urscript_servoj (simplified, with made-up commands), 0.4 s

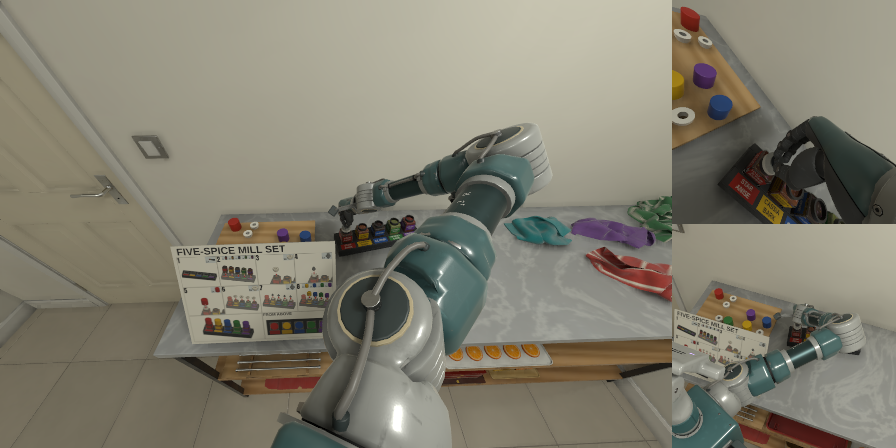R joints 70 116 -111 101 41 -24 71, 244 -651 126, 0 -4 -100, 69 -73 3, 3, tips 16 37 123, 24 54 125, 6 55 125, -10 43 56, -22 42 51. Torso joints 844. Base. Head -70 45. Camera 78 -84 708, 24 -66 -71, -94 -34 0
servoj([1.2246, 2.0332, -1.9336, 1.7654, 0.7072, -0.4246, 1.2440])
rq_move(247)
set_thumb([0.016, 0.037, 0.123])
set_index([0.024, 0.054, 0.125])
set_middle([0.006, 0.055, 0.125])
set_ring([-0.010, 0.043, 0.056])
set_little([-0.022, 0.042, 0.051])
set_torso([0.844])
set_base([0.000, 0.000, 0.0000])
set_head([-1.2216, 0.7797])

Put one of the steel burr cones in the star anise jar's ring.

servoj([1.2424, 2.0260, -1.9585, 1.7582, 0.6828, -0.4211, 1.2637])
rq_move(255)
set_thumb([0.017, 0.047, 0.121])
set_index([0.022, 0.050, 0.123])
set_middle([0.006, 0.049, 0.122])
set_little([-0.021, 0.041, 0.052])
set_base([0.000, 0.000, -0.0003])
set_head([-1.2205, 0.7796])
